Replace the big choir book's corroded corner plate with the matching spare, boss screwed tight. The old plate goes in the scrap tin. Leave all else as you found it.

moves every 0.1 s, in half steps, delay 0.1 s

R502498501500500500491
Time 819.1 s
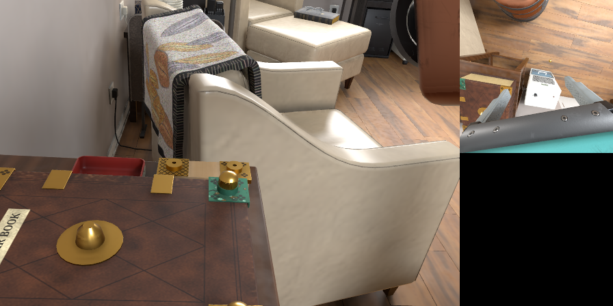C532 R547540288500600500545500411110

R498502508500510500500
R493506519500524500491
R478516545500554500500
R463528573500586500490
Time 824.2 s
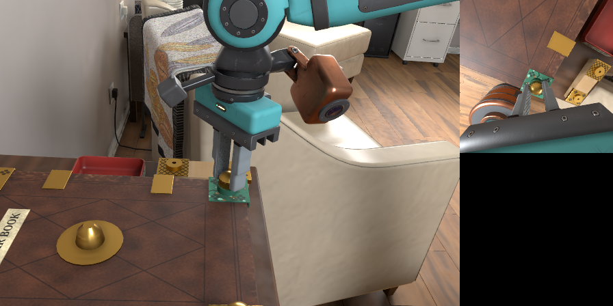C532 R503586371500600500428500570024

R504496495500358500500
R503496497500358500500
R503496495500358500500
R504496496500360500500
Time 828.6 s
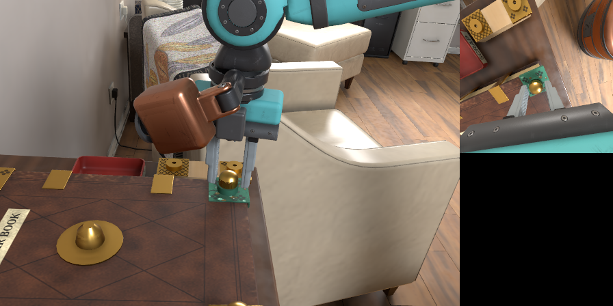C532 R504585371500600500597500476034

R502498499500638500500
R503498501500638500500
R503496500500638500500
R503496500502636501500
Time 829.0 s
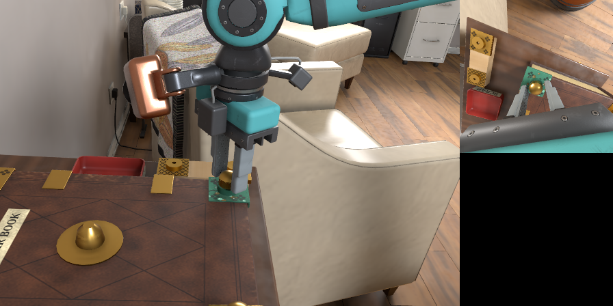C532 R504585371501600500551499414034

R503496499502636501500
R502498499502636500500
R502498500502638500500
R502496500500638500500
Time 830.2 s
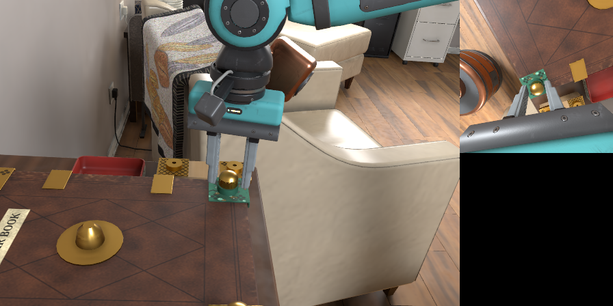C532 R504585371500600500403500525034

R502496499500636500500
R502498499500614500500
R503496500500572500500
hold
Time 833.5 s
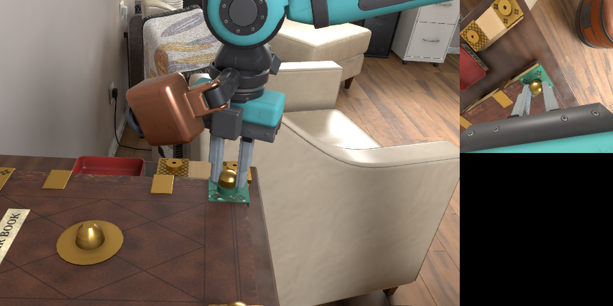C532 R503585371500600500598500480024

R504492500500360500500
R502492500500362500500
R503492499500362500500
R503492499500364500500
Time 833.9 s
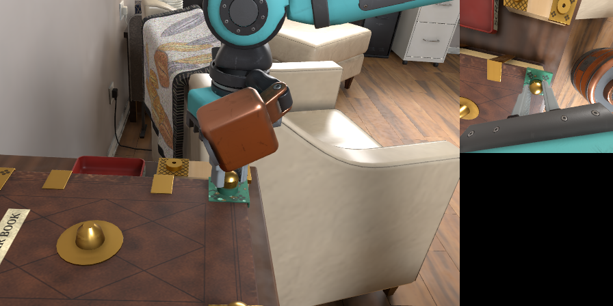C532 R504585371500600500583500556024

R503492500500386500500
R502492499500428500500
R502492499
hold
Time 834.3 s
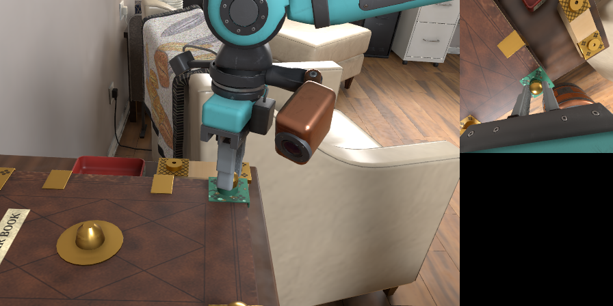C532 R504585371500600500530500595024

hold
hold
R502492499500500500510
hold
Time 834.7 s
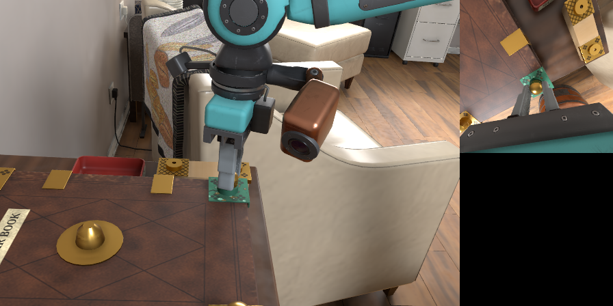C532 R504585371500600500527500596024

hold
hold
R502500499500524500500
R502498499500566500500
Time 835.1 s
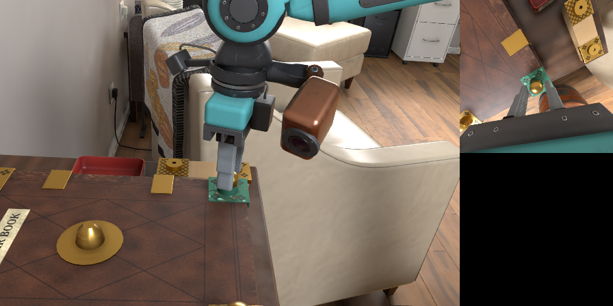C532 R503584371500600500527500596034

R502498499500606500500
R502498499500628500500
R503498498501634502500
R504498499501636501500
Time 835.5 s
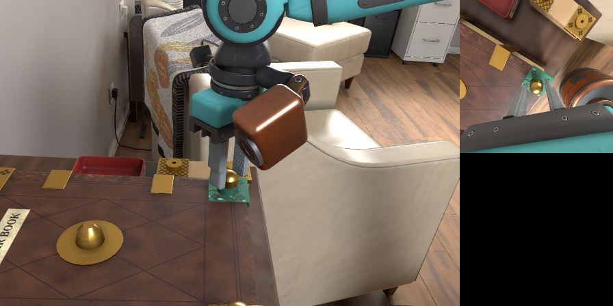C532 R503584371500600500574500567034

R503498500502638501500
R503498499499638502500
R502498500500638502500
R502498500500636502500
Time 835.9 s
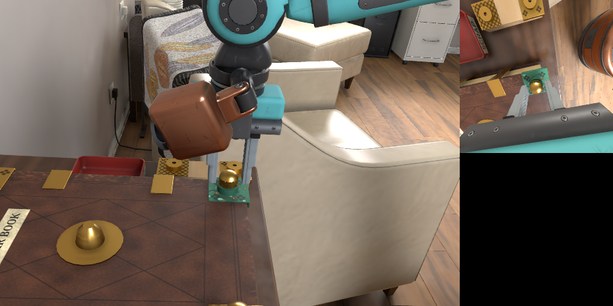C532 R503585371500600500600500495034

R502496500500636500500
R502498499500636500500
R502498499500638500500
R504498499501638501500
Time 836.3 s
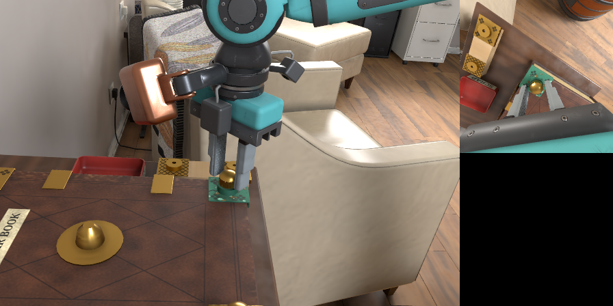C532 R503585371500600500567499426034

R503496500502638501500
R503496499502636501500
R502496499502636500500
R502498498500636500500
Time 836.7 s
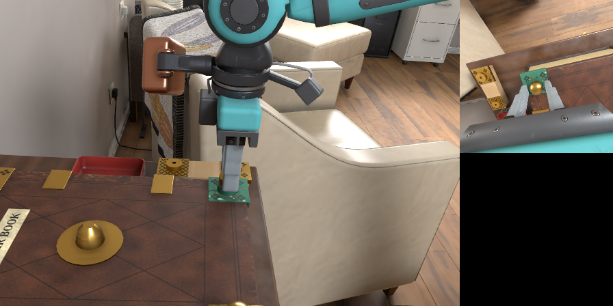C532 R504585371500600500495500400034

R502498498500638500500
R502498499500638500500
R502498499502638499500
R503498500501636499500
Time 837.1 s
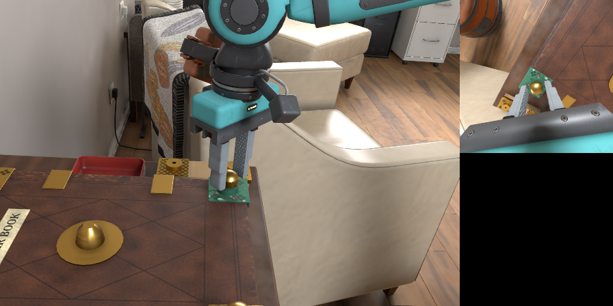C532 R503585371500600500426500433034

R503498500500636500500
R503496499500636500500
R502496499500636500500
R502496500500638500500
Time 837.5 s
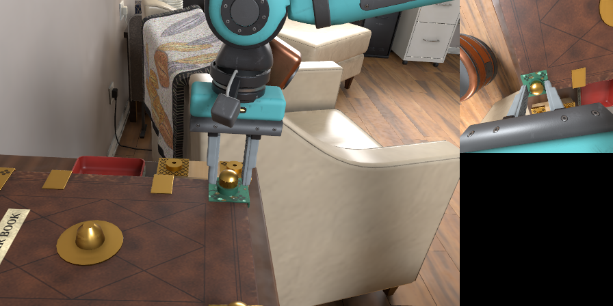C532 R504585371500600500400500505034

R502498500500638500500
R502498499500638500500
R502498499500614500500
R501498499500572500500
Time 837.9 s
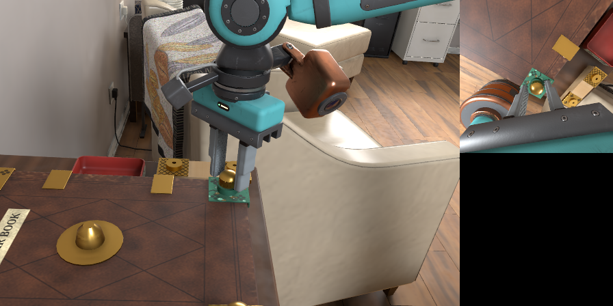C532 R504585371500600500433500574034

hold
hold
R503496499498500499466
hold
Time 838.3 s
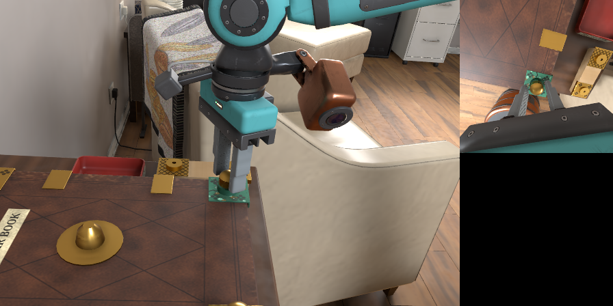C532 R503585371500600500451500587034

hold
hold
R503496499500476500500
R503496499500434500500
R503496499500394500500
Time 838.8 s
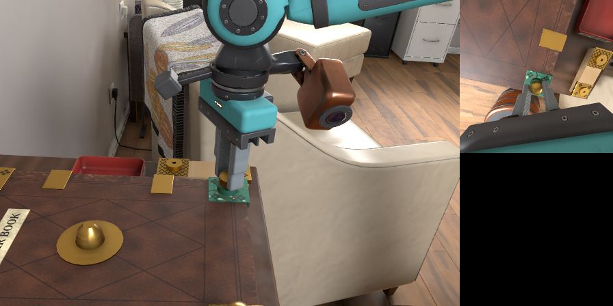C532 R503585371500600500449500586024

R503496500500372500500
R504496499500366500500
R503496498500364500500
R504496498500362500500
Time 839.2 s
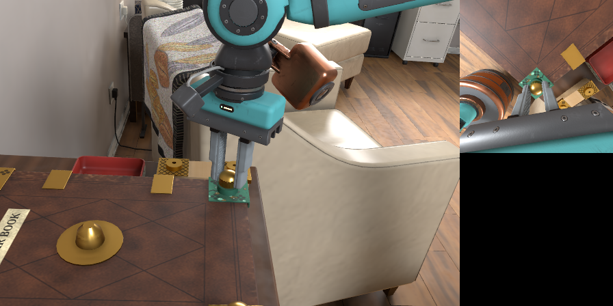C532 R503585371500600500407500538024

R504496499500362500500
R504494498500362500500
R502494498500364500500
R503494499500364500500
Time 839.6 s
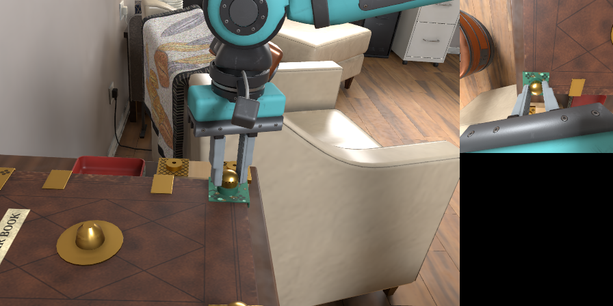C532 R503585371500600500408500461024

R503494499500364500500
R504494499500362500500
R503494498500362500500
R504494498500362500500
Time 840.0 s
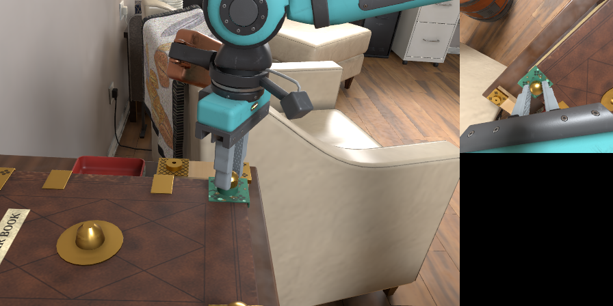C532 R503585371500600500462500408024

R504494499500364500500
R504494498500364500500
R502494498500364500500
R503494499500362500500
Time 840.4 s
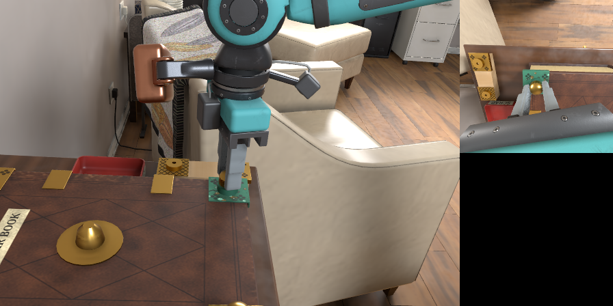C532 R503585371500600500538500408024

R503494499500362500500
R504492499500362500500
R503492498500362500500
R504492499500364500500
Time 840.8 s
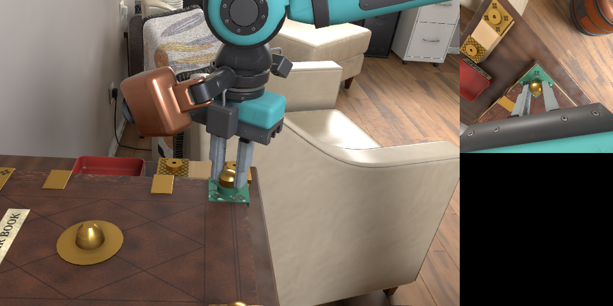C532 R503585371500600500593500462024

R504492499500364500500
R504492498500364498500
R502492498500362498500
R503492499500362500500
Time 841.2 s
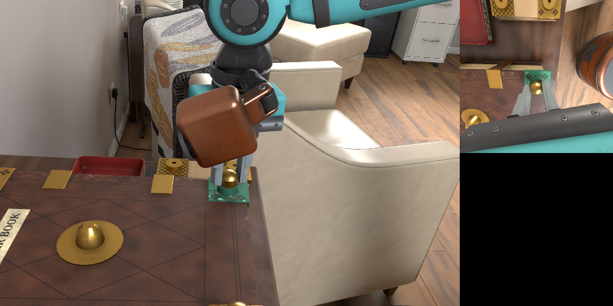C532 R503585371500600500592500538024

R504492498500362500500
R504492499500386500500
R503492498499428498500
R504492498
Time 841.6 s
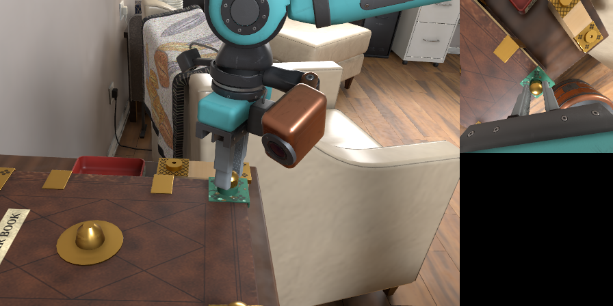C532 R503585371499600500540500592024

hold
hold
hold
R504492499500500500510
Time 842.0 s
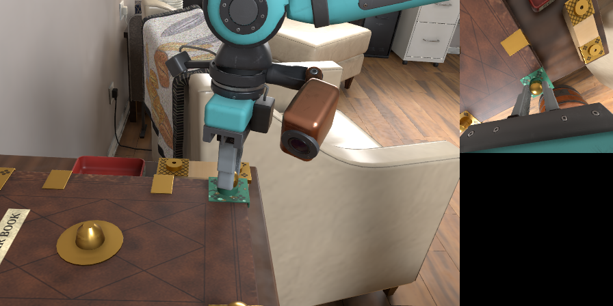C532 R503585371500600500526500596024

hold
hold
hold
R500498500500524500500
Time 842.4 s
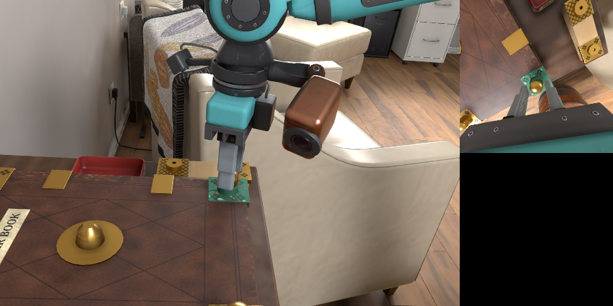C532 R504584371500600500526500597034

R502498499500566500500
R502498499500606500500
R504498499500630500500
R502498499500636500500
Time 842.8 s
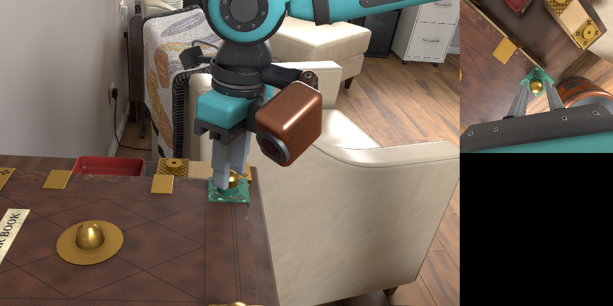C532 R504584371500600500560500580034

R503498500500638500500
R503498500500636500500
R503498499502636501500
R502498499502636500500
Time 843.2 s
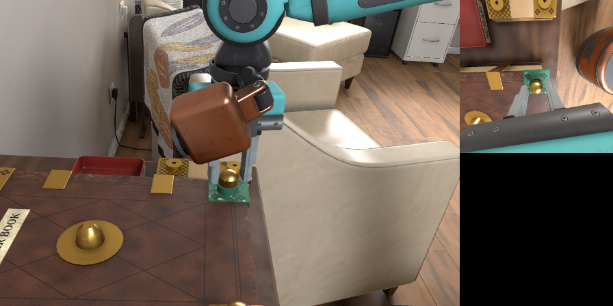C532 R504584371501600500599500515034

R502498498502638502500
R502498500500638502500
R502496499501638502500
R503496501501636502500
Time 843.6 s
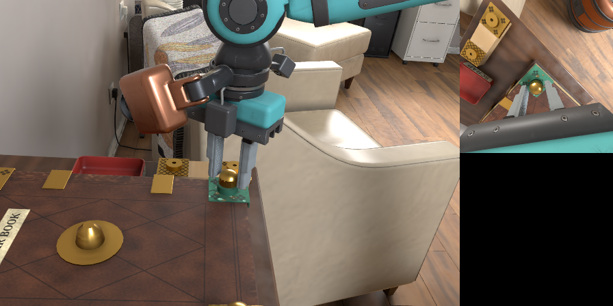C532 R504585371500600500580500440034

R501496499500636500500
R503498500500636500500
R503498499500638500500
R502498499502638501500
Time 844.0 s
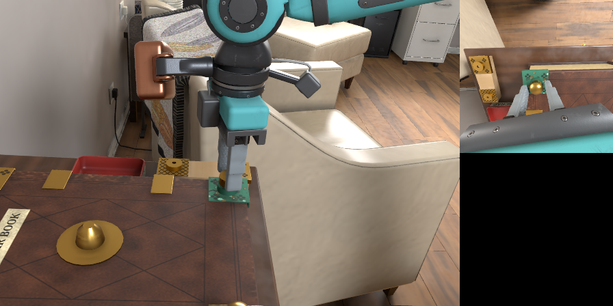C532 R503584371500600499515499401034

R502498498502638500500
R502496500502636500500
R502498499500636500500
R503498501500636500500
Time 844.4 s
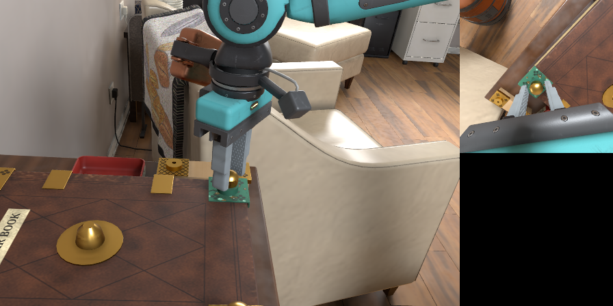C532 R504585371500600500440500420034

R501498499500638500500
R503498500501638498500
R503496499501638498500
R502498499500636500500
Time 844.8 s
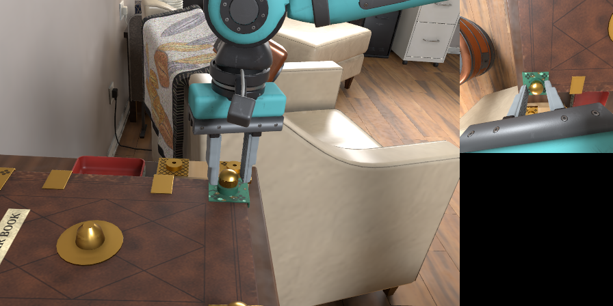C532 R504585371500600500401500486034

R502496498500636500500
R502498500500636500500
R502496499500638500500
R503498501500614500500
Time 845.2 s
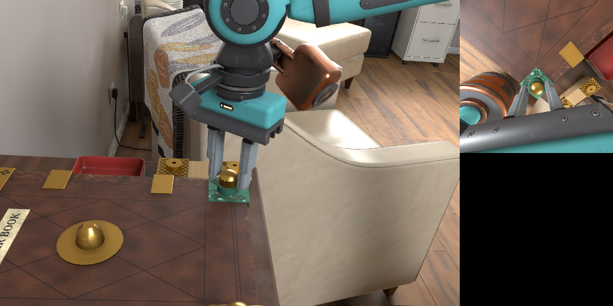C532 R504585371500600500420500560034

R503498500500572500500
R503498500
hold
R503496499500500500466
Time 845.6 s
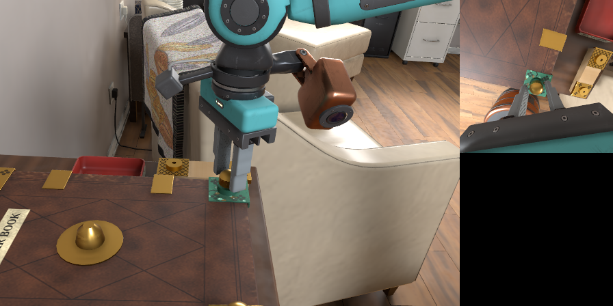C532 R504585371500600500451500587034

R503496499500500500500
hold
hold
R503496499500476500500
R503496499500434500500
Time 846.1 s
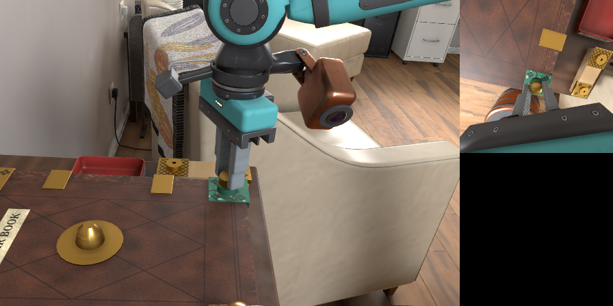C532 R504585371500600500451500587024

R503496499500394500500
R503496500500372500500
R503496497500366500500
R503496498500364500500
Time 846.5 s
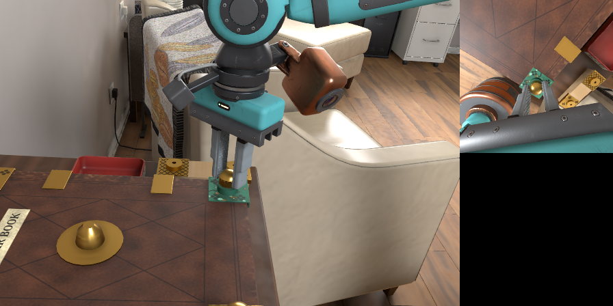C532 R503585371500600500416500555024

R504496498500362500500
R504494497500362500500
R504494498500362500500
R502494498500364500500
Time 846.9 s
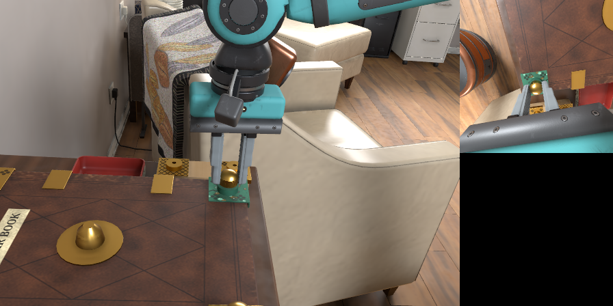C532 R503585371500600500402500480024

R503494497500364500500
R504494498500364500500
R504494499500362500500
R503494498500362500500
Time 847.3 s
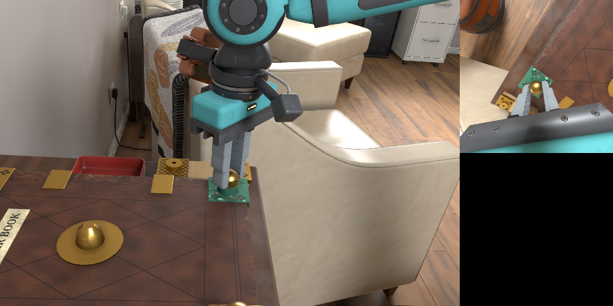C532 R503585371500600500444500417024

R504494498500362500500
R504494499500364500500
R504494498500364500500
R504494499500362500500
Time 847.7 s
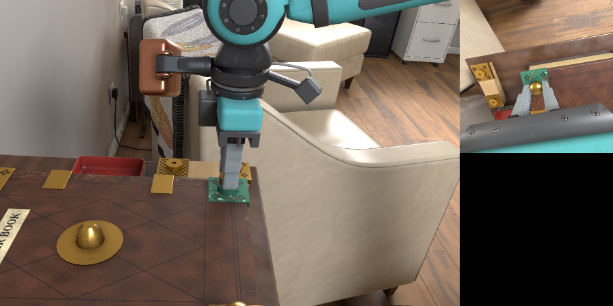C532 R503585371500600500520500402024

R504492500500362500500
R504492498500362500500
R504492499500364500500
R504492499500364500500
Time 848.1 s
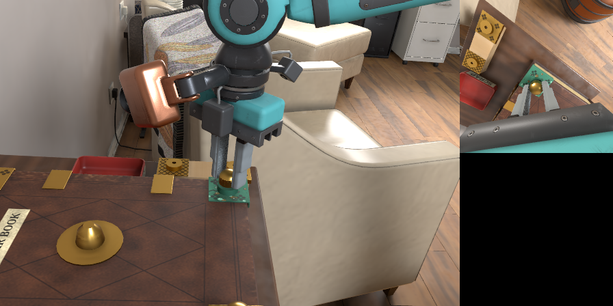C532 R503585371500600500583500445024

R504492498500364500500
R504492499500362498500
R504492500500362498500
R504492499500362500500
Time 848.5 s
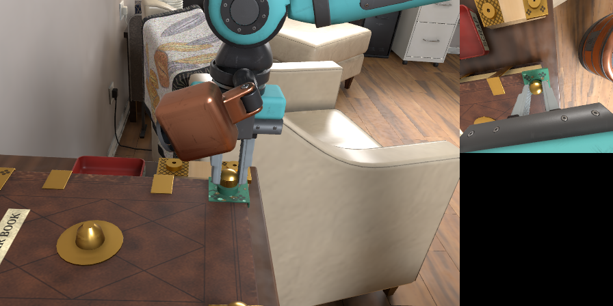C532 R503585371500600500598500520024

R503492499500364500500
R503492499500364500500
R503492500501386499500
R502492499502428499500
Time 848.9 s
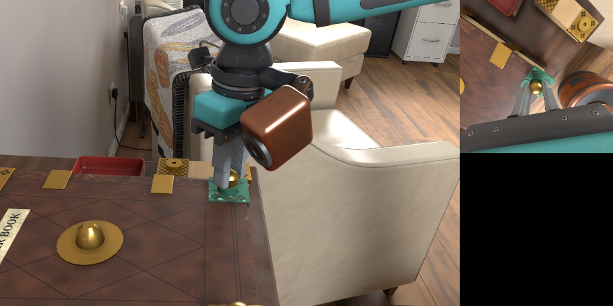C532 R503585371500600500556500583024

R502492499500468500500
hold
R502492499500498500500
hold
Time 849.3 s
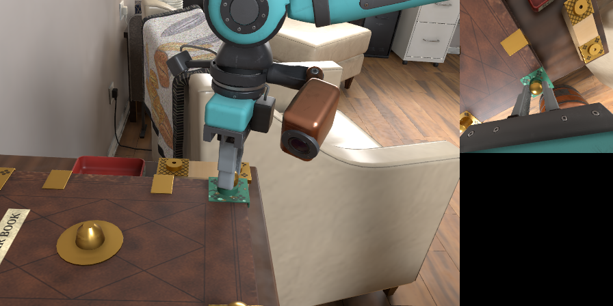C532 R504585371500600500527500596024

R502492499500500500510
hold
hold
hold
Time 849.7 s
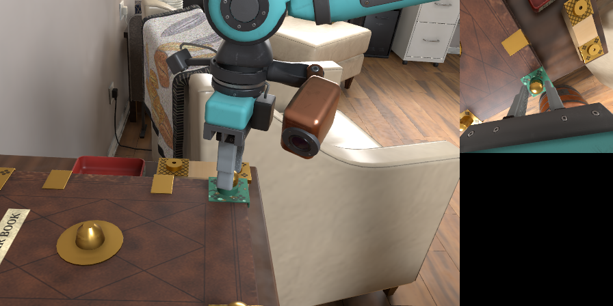C532 R504584371500600500527500596034

R502498499500508500500
R504498499500544500500
R504498499500586500500
R504498499500618500500
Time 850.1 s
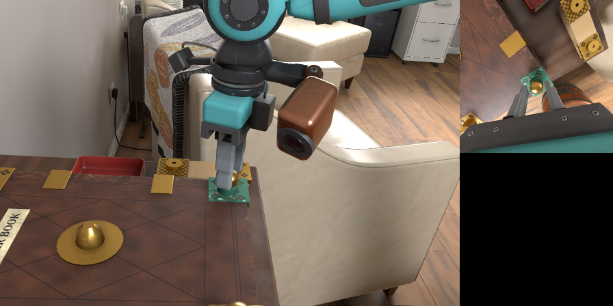C532 R504584371500600500538500593034

R502498499500632500500
R502498499500636500500
R503498500500638500500
R503498499500638500500
